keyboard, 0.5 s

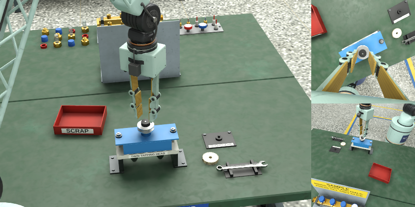R -60 924 1299, 0 100 0, 88 0 -47, 40. Base. Camera 1137, -2 57 82, 100 3 0

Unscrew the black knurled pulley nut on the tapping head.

> a1 f23
